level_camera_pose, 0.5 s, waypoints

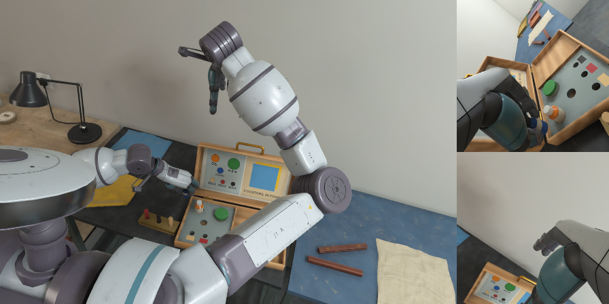R 15 539 860, 0 100 0, 25 0 97, 119, tips 21 -14 152, 30 130 154, 6 130 155. L -96 963 828, 18 93 33, -98 15 14, 19, tips 22 -38 153, 30 -77 155, 6 -76 154. Base. Camera 1096, 5 67 74, 100 -8 0
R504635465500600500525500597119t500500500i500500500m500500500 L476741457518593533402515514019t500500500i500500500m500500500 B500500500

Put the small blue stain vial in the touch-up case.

L494748439518593532402515514003t501491498i499504499m500502499
